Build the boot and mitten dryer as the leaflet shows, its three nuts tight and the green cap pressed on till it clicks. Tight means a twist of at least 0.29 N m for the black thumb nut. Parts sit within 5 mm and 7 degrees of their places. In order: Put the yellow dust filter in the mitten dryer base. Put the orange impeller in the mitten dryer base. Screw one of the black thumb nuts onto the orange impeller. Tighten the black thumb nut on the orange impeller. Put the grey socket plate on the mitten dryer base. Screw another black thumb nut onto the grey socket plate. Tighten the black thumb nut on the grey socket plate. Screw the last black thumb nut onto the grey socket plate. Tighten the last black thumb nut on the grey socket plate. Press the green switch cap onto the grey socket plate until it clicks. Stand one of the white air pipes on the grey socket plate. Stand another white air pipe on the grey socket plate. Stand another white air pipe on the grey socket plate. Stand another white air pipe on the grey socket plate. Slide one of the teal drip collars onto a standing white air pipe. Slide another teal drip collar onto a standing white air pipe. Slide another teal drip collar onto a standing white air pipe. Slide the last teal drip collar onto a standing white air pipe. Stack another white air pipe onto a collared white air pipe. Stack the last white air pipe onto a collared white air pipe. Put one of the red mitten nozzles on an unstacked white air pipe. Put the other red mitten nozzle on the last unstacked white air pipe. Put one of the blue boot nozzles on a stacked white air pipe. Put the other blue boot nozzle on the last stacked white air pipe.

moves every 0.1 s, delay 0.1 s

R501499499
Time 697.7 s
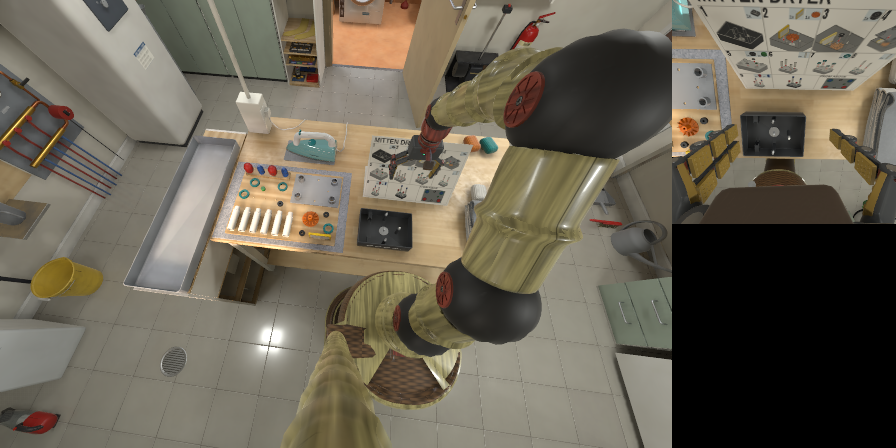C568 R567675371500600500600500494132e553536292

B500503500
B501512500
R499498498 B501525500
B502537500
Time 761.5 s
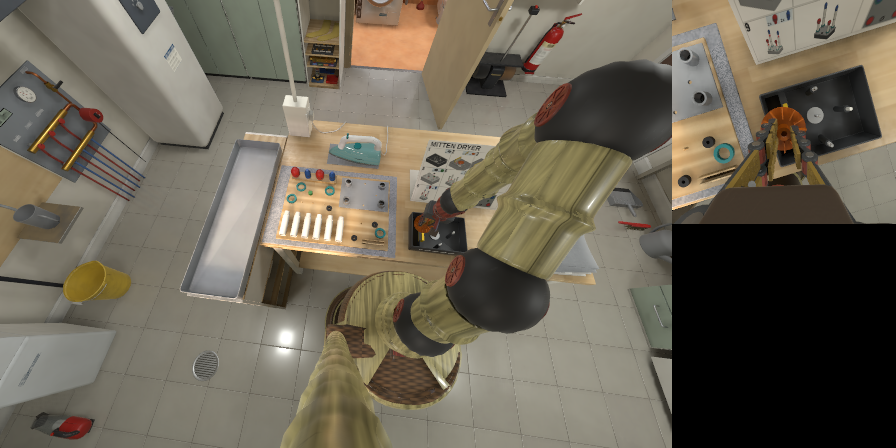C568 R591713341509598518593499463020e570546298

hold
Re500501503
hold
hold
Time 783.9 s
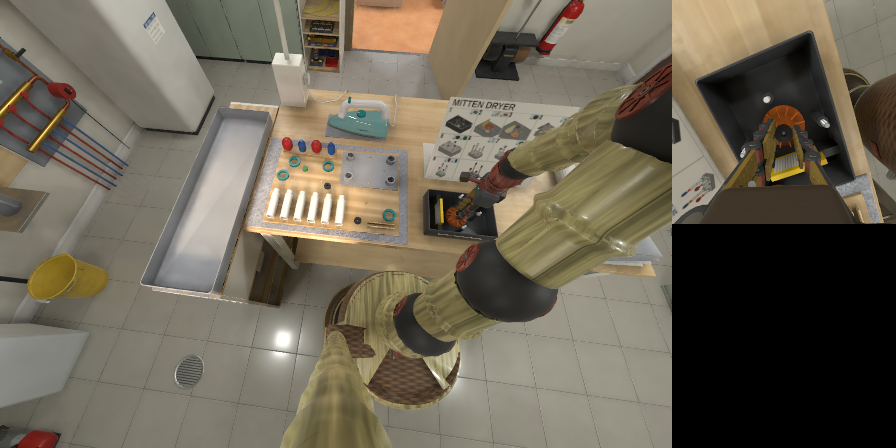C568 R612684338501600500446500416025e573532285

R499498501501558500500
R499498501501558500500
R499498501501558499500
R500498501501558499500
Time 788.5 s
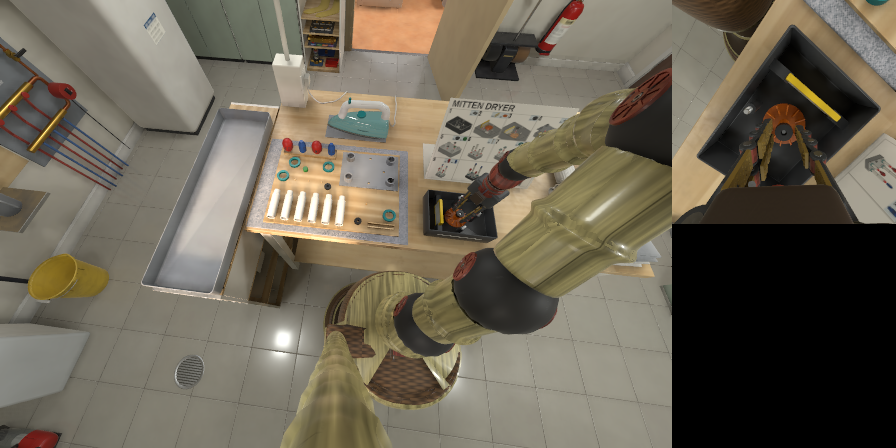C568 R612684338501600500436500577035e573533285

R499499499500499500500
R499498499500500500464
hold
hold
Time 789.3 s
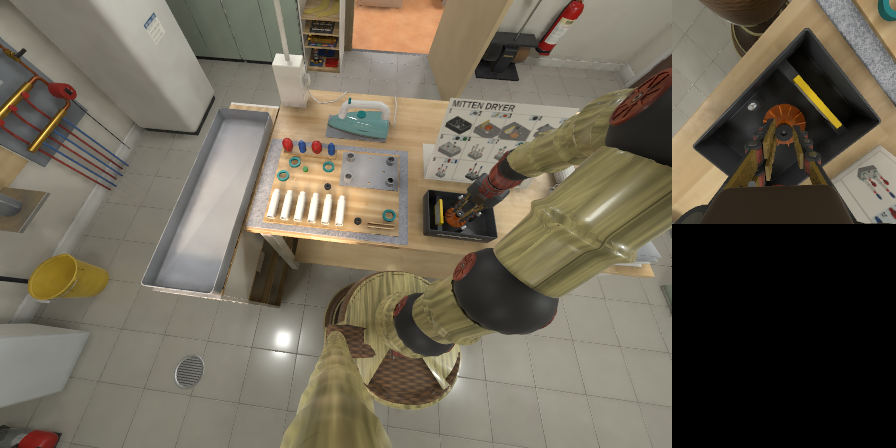C568 R612684338500600500434500575025e573533285

hold
R499498499500513500500
R499499499500535500500
R499499499501552500500
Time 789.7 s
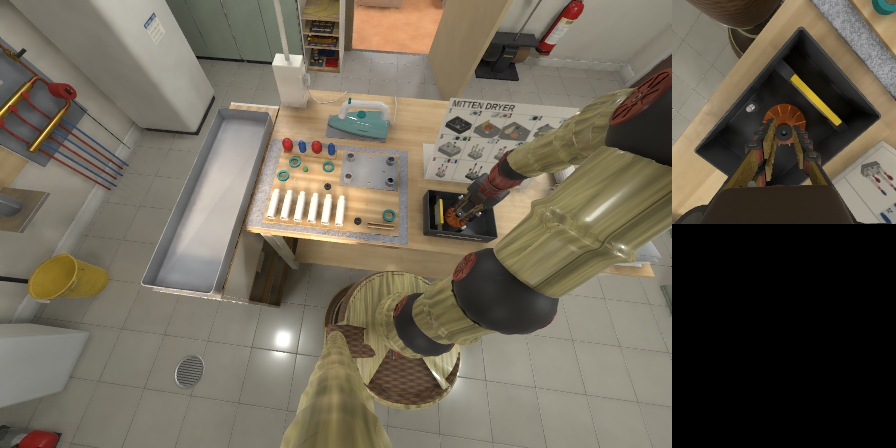C568 R612684338500600500451500587025e573534285

R499499499501559500500
R499499499500560500500
R499499500501560500500
R499499500501560500500
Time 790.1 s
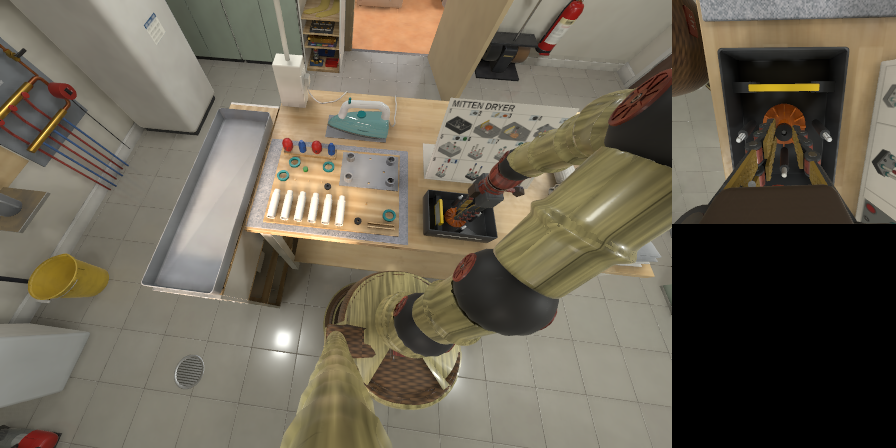C568 R612684338500600500520500598025e573534285

R499499500501560500500
R499499500500560500500
R499499500500560500500
R499499500500561499500
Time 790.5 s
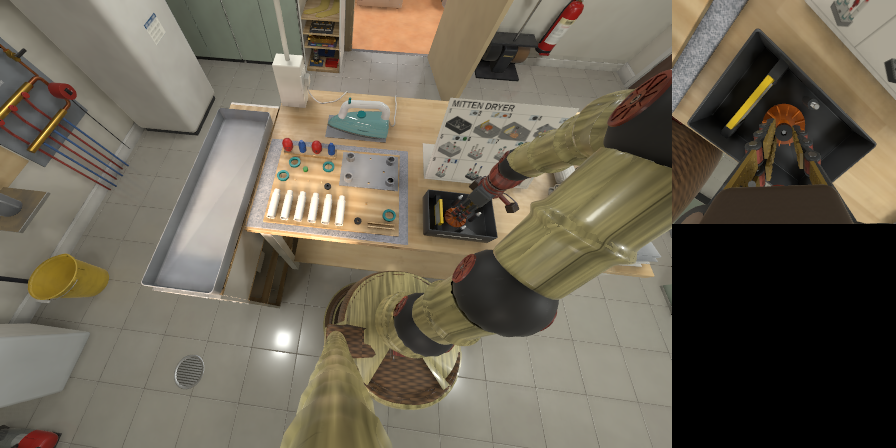C568 R612684338500600500586500551025e573534285

R500499500501561499500
R500499500501560500500
R500499500501560499500
R500499500500560499500
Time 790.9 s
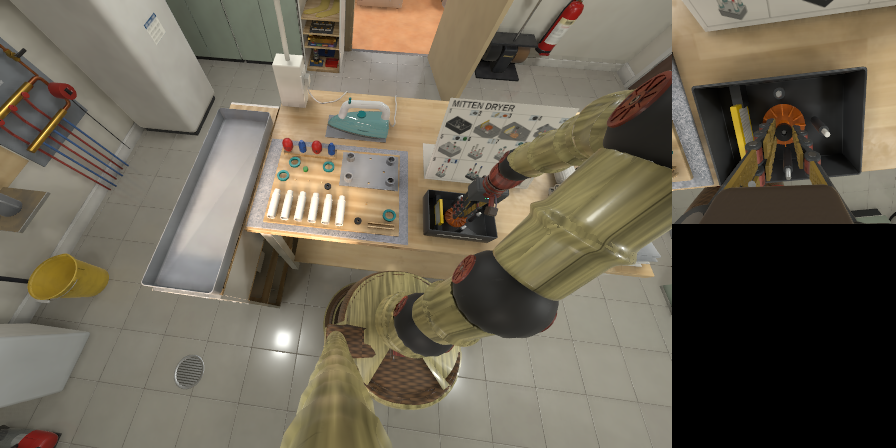C568 R612684338500600500592500460025e573534285

R500499500501560500500
R500499500501560500500
R500499500500560500500
R500499500500560500500
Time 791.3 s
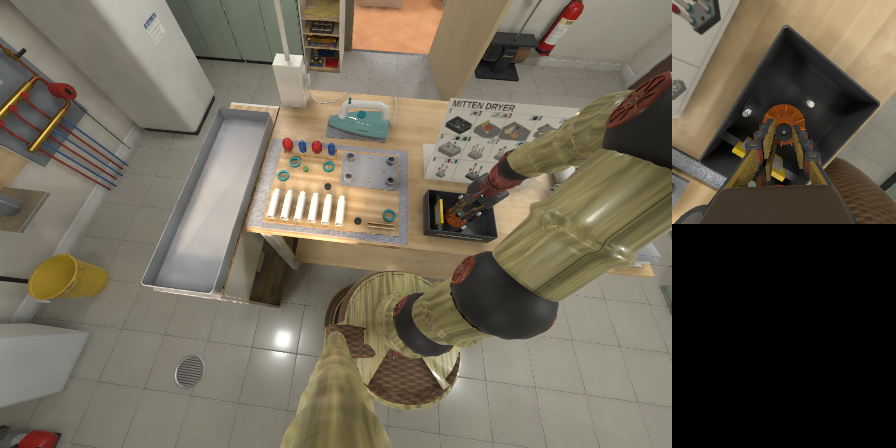C568 R612684338500600500532500405025e573534285

R500499499501561499500
R500499499500561499500
R500499499500560500500
R500499499501560500500
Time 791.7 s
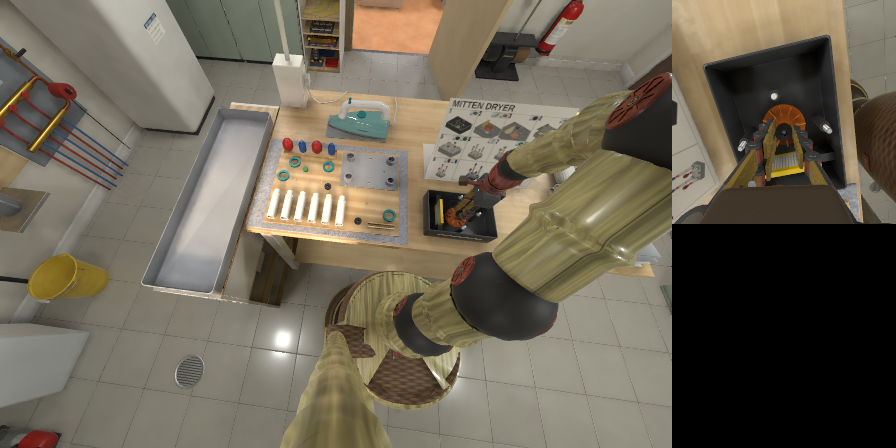C568 R612685338500600500451500413025e573534284

R500499499500560500500
R500499499500560500500
R500499499500560500500
R500499499500560500500
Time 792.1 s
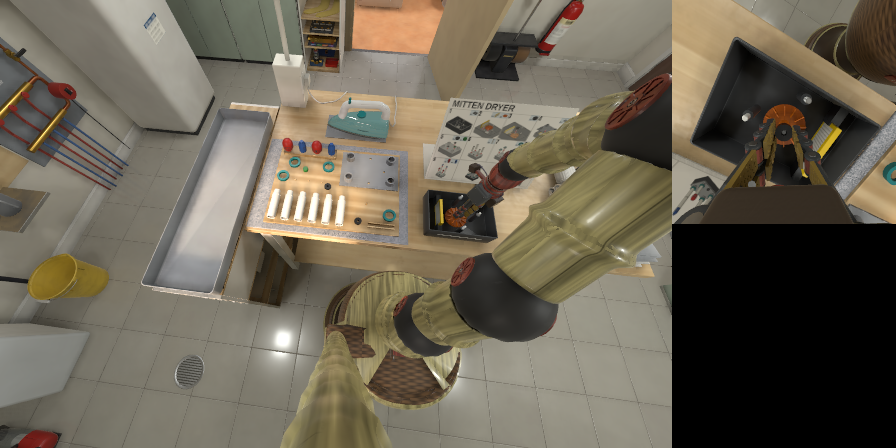C568 R612685338500600500405500468025e573534284

R500499499500560499500
R499499499500548499500
R499499499501526500500
hold
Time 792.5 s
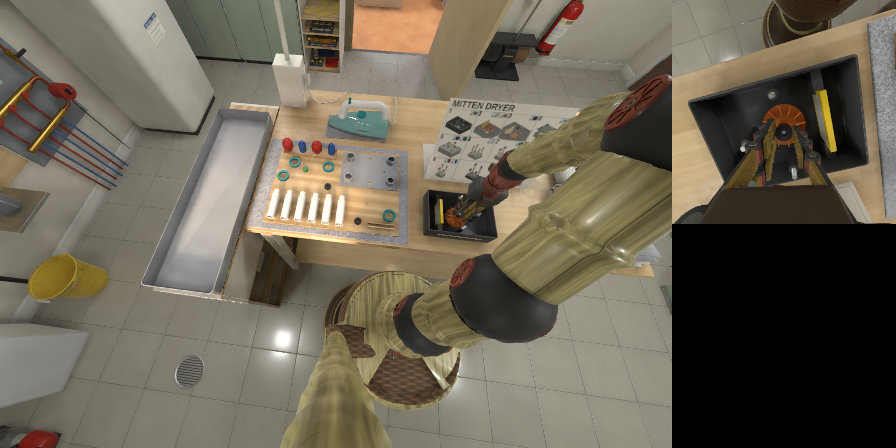C568 R612685338500600500408500540025e572534284

hold
hold
R499499499500500500511
hold
hold
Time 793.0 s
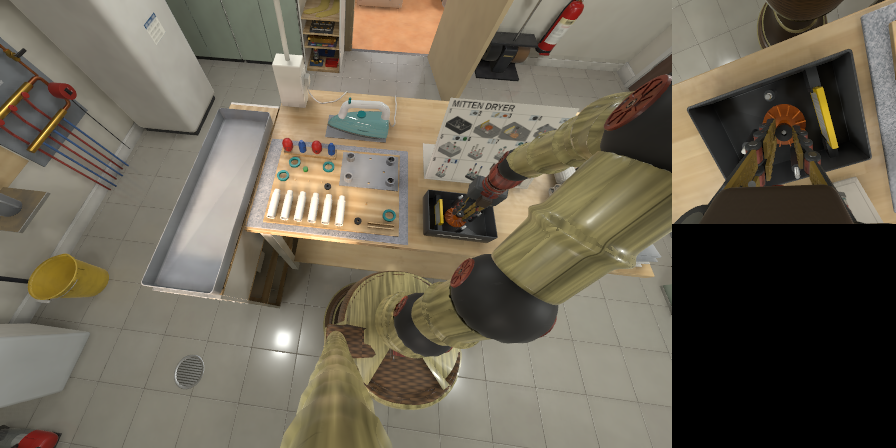C568 R612685338500600500409500541025e572534284

hold
hold
hold
hold
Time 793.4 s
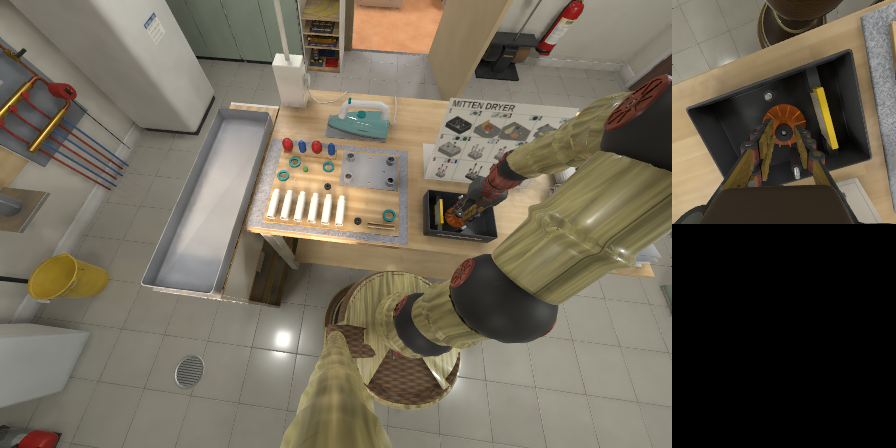C568 R612685338500600500409500541036e572535284

hold
R500498499500487500500
R500498499500465499500
R499498499500447499500
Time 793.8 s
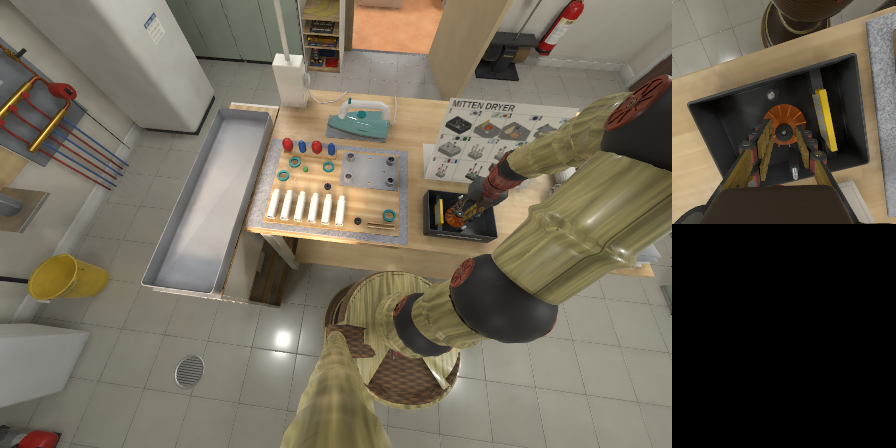C568 R612685338500600500402500522036e572535284

R498498499500441500500
R499498499500440500500
R500499500500440500500
R499499499500440500500
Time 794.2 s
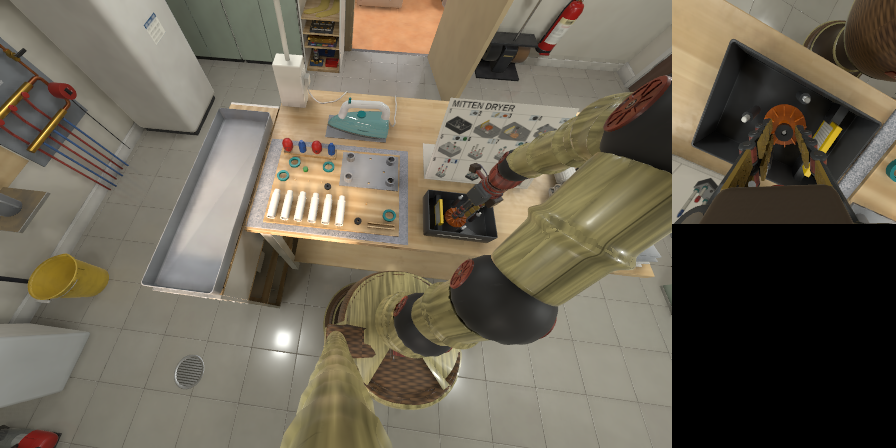C568 R612685338501600500418501443036e572535284

R499498499500440500500
R499498499500440500500
R499498499500440500500
R499498499500440500500
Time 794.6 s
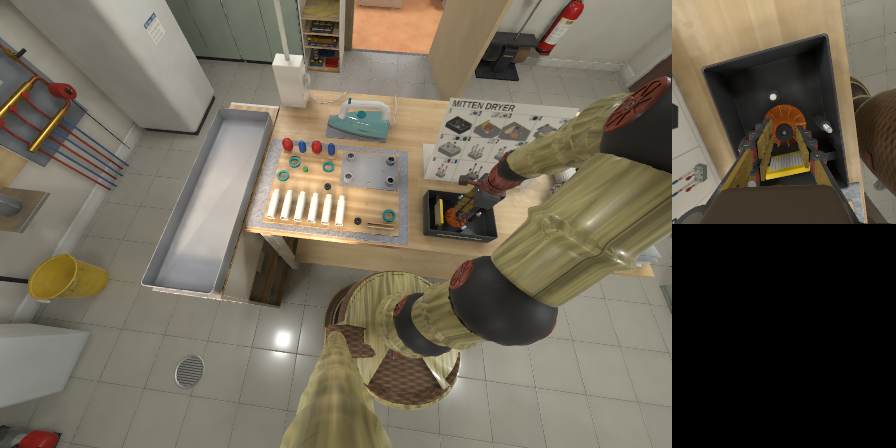C568 R612685338500600500477500403036e572535284

R499498499500440500500
R500499499500440499500
R499499499500440499500
R499498499500440500500
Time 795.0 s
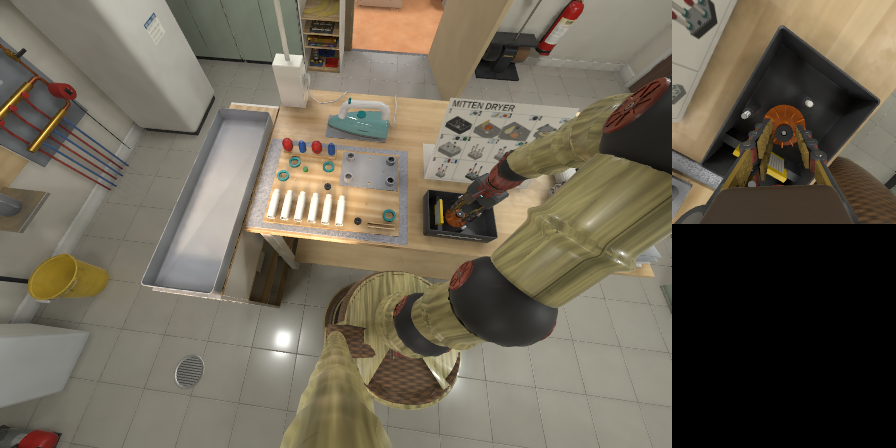C568 R612685338501600500565500424036e572535284

R499498499499440500500
R500498499500440500500
R499499500500440499500
R499498500500440499500
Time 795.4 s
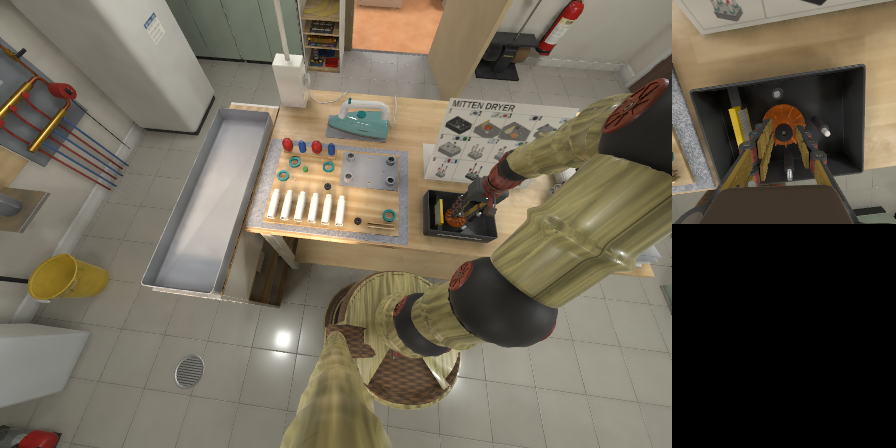C568 R612685338500600500599500487036e572535284

R499498499500439500500
R499498499500440500500
R500499499500440500500
R499499499500440500500e502499505
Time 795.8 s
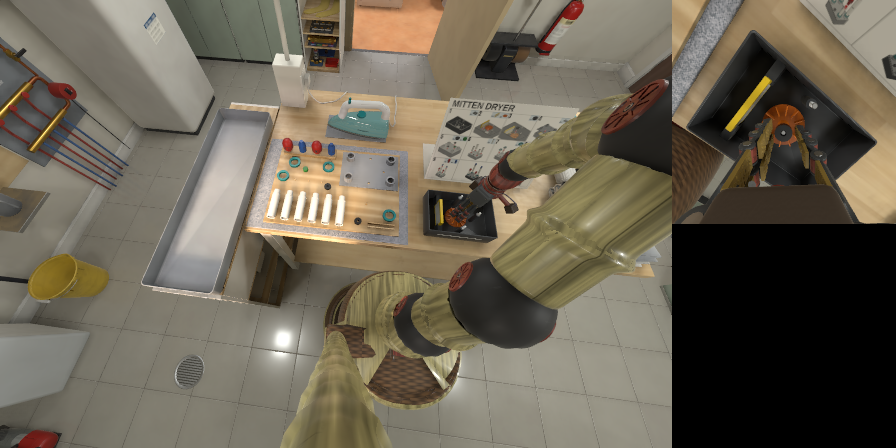C568 R612685338500600500569500572036e572535284

R499498499500440500500
R499498499500440499500
R499499498500440499500
R499499498500440500500
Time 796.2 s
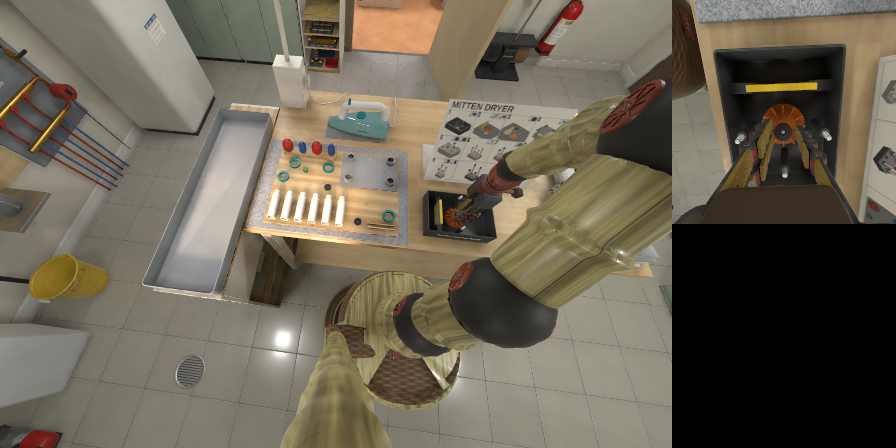C568 R612686338501600500492500600036e572535284

R499498499500440500500
R499498500500452500500
R499498500500474500500
hold
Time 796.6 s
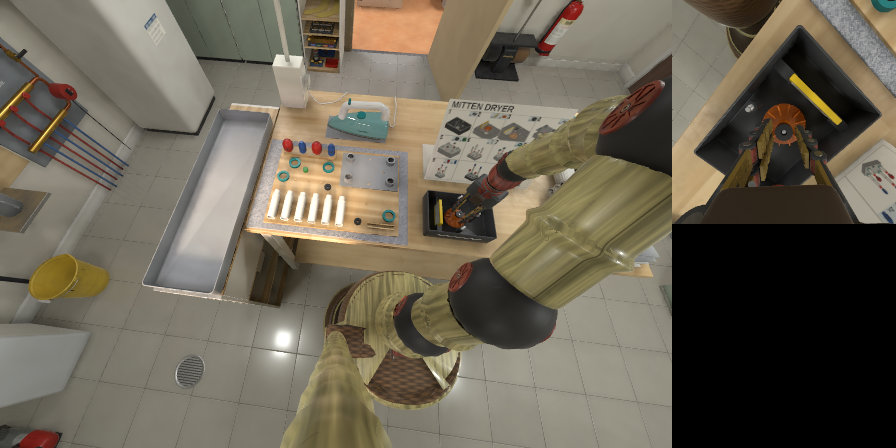C568 R612686338500600500434500575036e572536284

hold
R499498499500501500464
hold
hold
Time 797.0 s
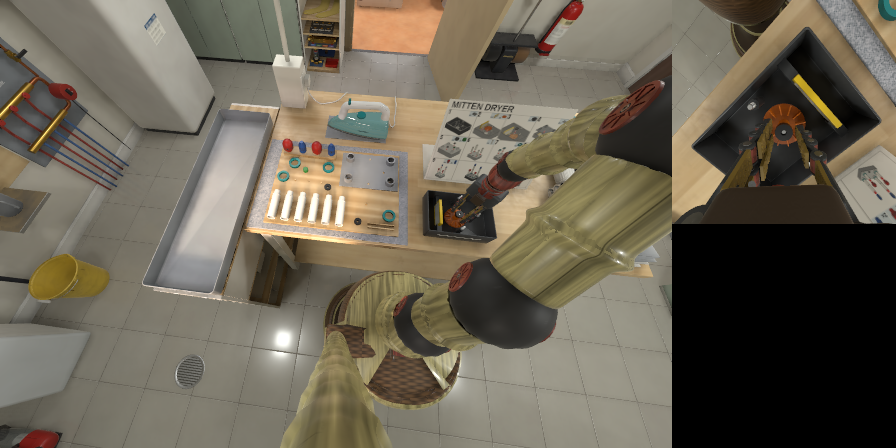C568 R612686338500600500434500575036e572536284

hold
hold
hold
hold
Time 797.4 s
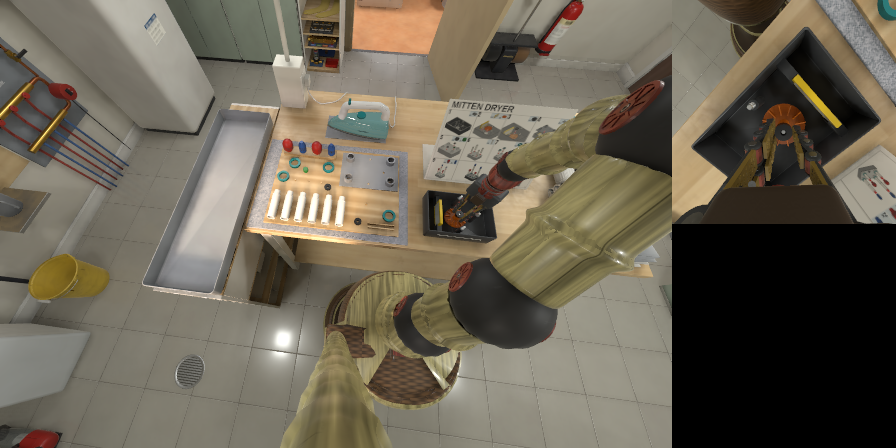C568 R612686338500600500434500575026e572536284

hold
R499499498500512500500
R499499498500535500500
R499499498500553500500
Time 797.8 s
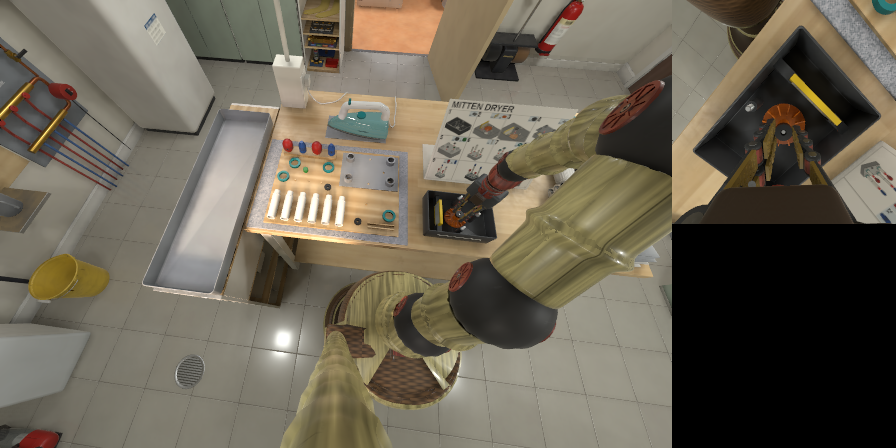C568 R612686338500600500450500587025e572536284

R499499498500559500500
R499499499500560500500
R499499499500560500500
R498499499500560500500
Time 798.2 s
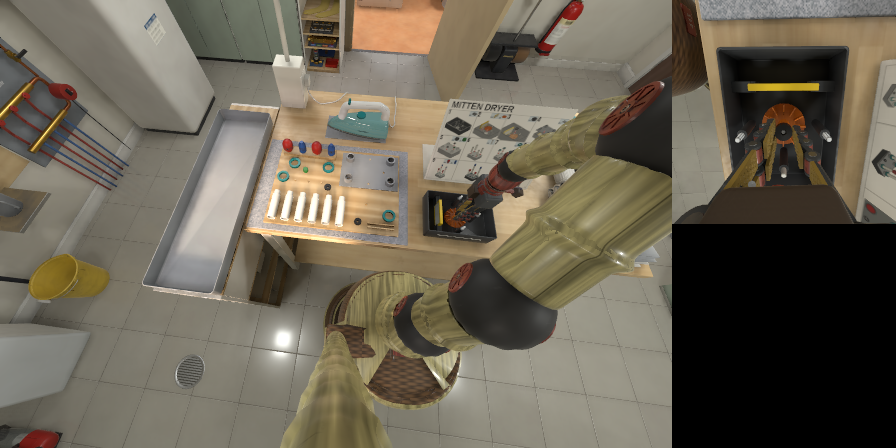C568 R612686338500600500521500598025e572536284

R498499499500560500500
R498499499500560500500
R498499500500560500500
R498499500500560500500
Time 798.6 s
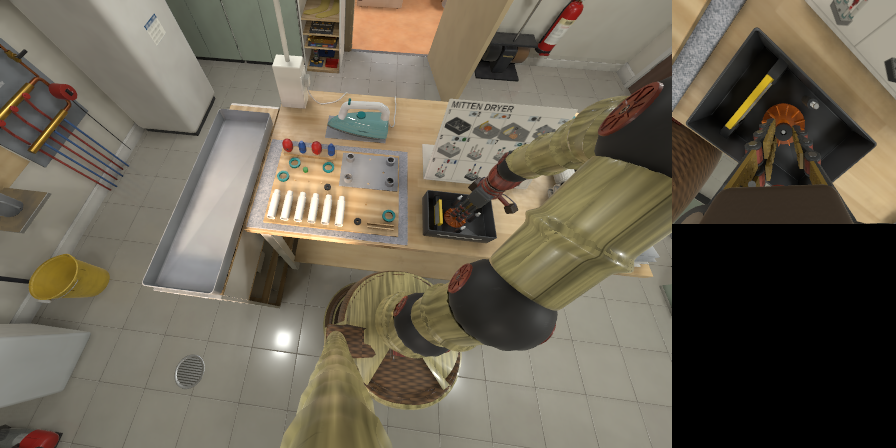C568 R612686338500600500591500542025e572536284

R499499500501561500500
R499499500501561500500
R499499500500560500500
R499499501500560500500
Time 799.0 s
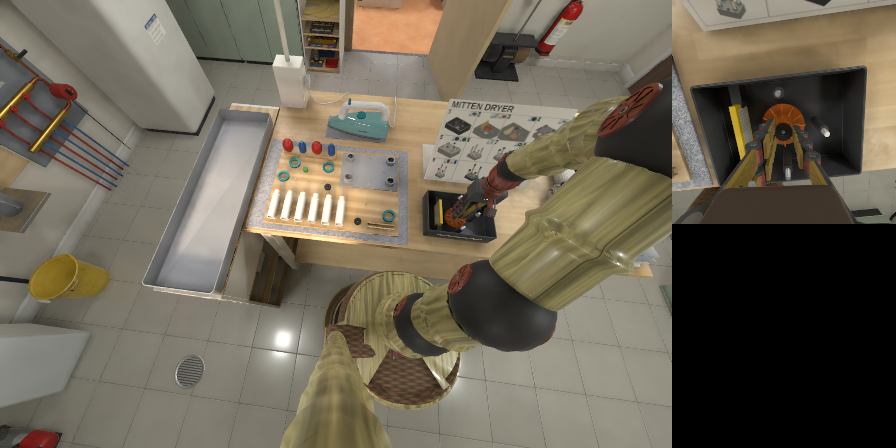C568 R612686338500600500595500470025e572536284

R499499501501560499500
R499499501501560499500
R500499501501560499500
R500499501500560500500
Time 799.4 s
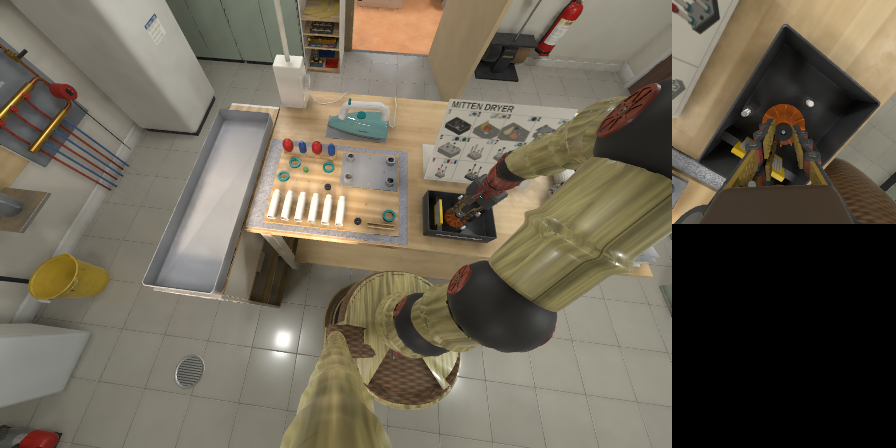C568 R612686338500600500532500405025e572536284

R500499501501560500500
R500499500501560500500
R500499500500560499500
R501499500500561499500
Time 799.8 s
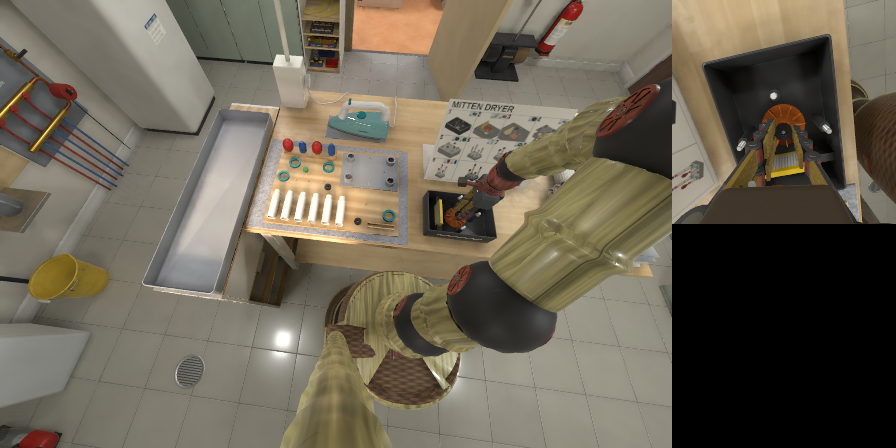C568 R612686338500600500451500413025e572536284

R501499500501561500500
R501499499501560500500
R501499499501560500500
R500499499500560499500
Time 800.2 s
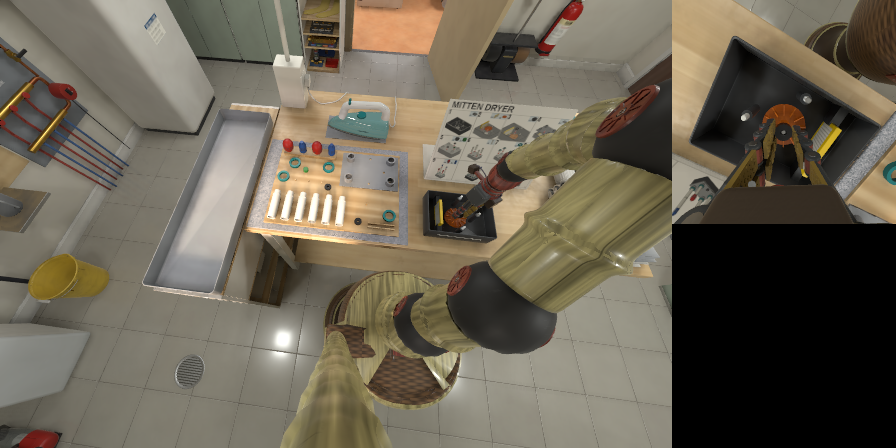C568 R612686338500600500402500478025e572536283

R500499499500560499500
R500499499500548500500
R500499499500526499500
hold
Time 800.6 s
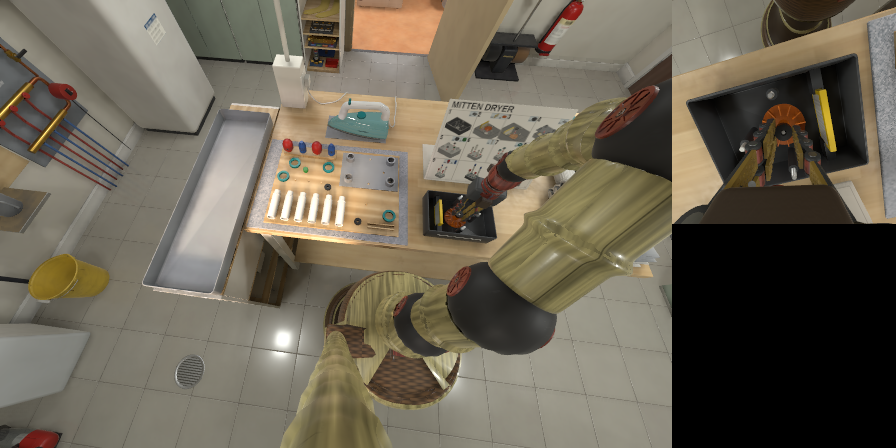C568 R612686338500600500409500541025e572536283

hold
hold
R500499498500500500511
hold
hold
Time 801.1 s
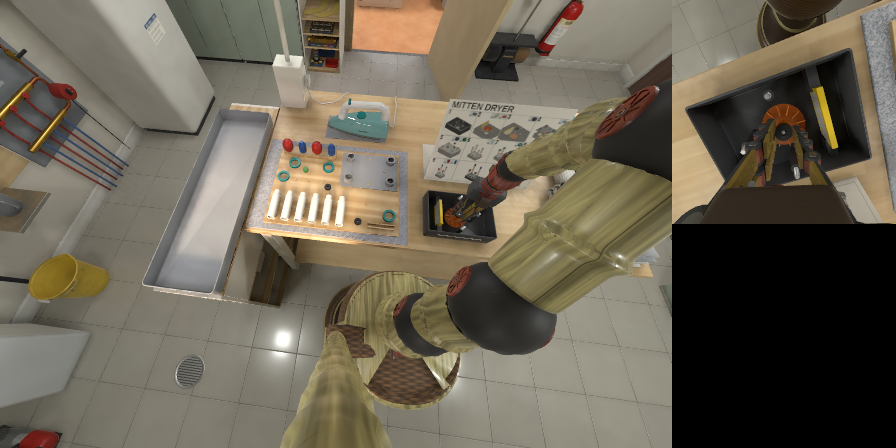C568 R612686338500600500409500541025e572536283

hold
hold
hold
hold
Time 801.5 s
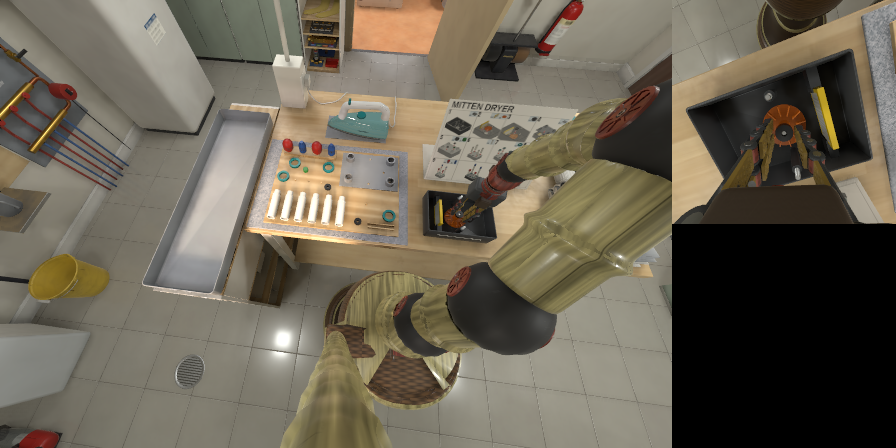C568 R612686338500600500409500541036e572536283

R499498500
R499498500500487499500
R499498499500465499500
R499498499500447500500
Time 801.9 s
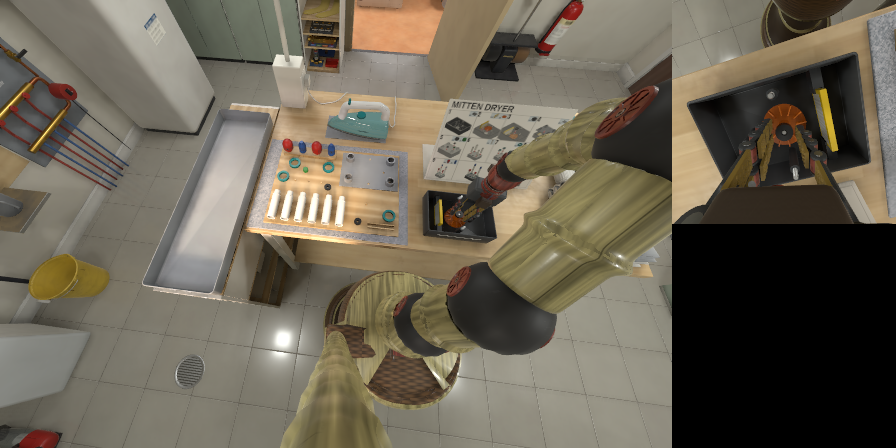C568 R612686338501600500402501522036e572536283

R499498499500441500500
R499499499500440500500
R499499499500440500500
R499498499500440500500
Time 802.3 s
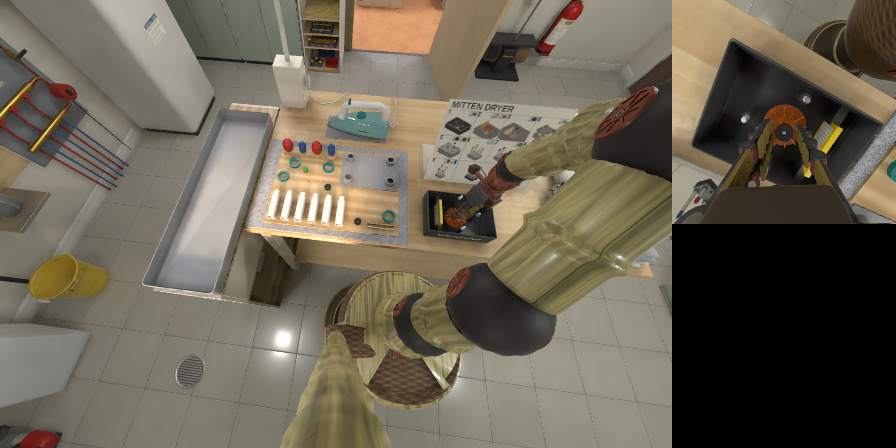C568 R612686338501600500412501452036e572536283

R499498499500440500500
R499498499500440500500
R500498499500440500500
R500498499500440500500
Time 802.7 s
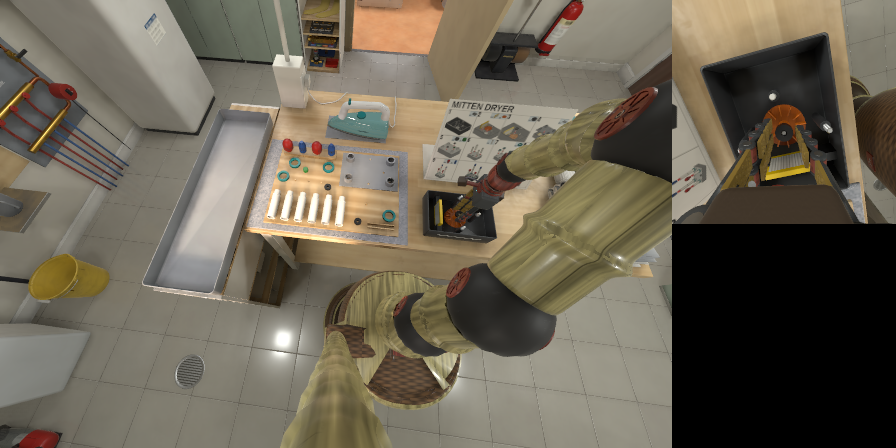C568 R612686338500600500487500401036e572537283

R499499499500440499500
R499499499500440499500
R499498499500440500500
R499498499499440500500
